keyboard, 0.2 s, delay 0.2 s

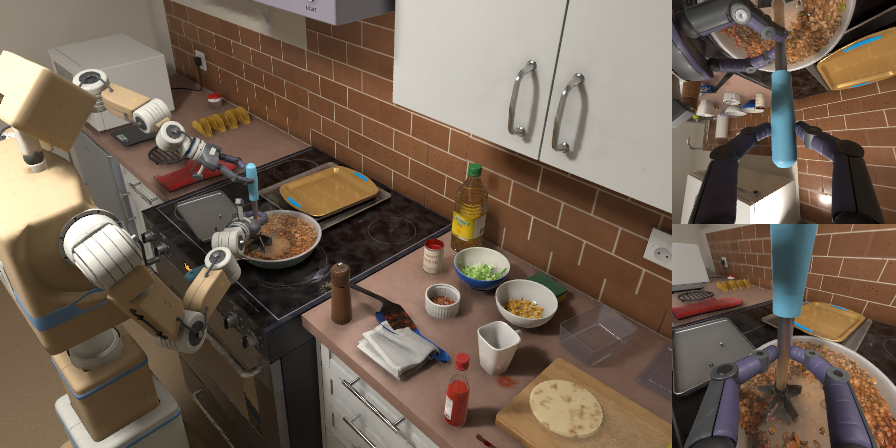R -259 903 1407, 15 25 96, 99 0 -15, 8, tips 0 -13 145, 0 12 146. L -262 781 1415, 83 56 6, -7 0 100, 22, tips 0 19 145, 0 -20 146. Base. Camera 1946, -2 56 83, 100 3 0

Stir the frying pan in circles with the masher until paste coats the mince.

R> d40 w6 x8 L> d40 w7 x15
